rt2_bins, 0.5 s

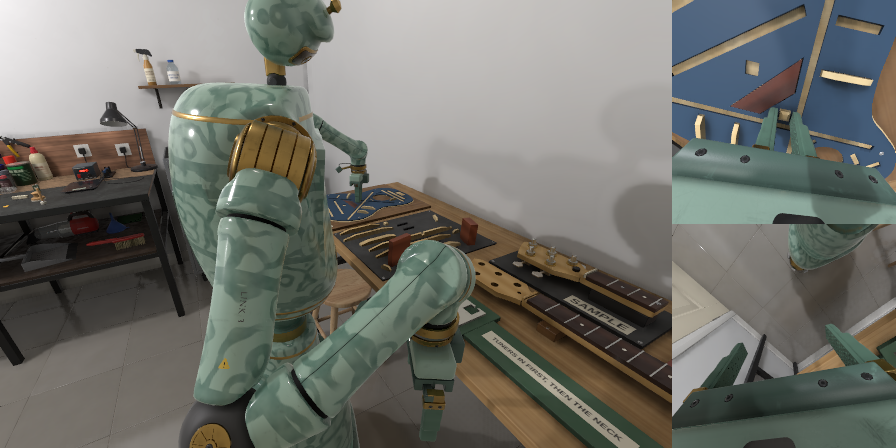R 242 -361 86, -1 1 -100, 18 98 1, 110. L 309 616 30, 0 0 -100, 43 90 0, 19. Base. Camera 101 -662 511, 7 90 -42, 99 -10 -4

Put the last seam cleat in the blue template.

0 128 128 128 128 128 128 0 143 78 163 129 128 87 211 128 128 128
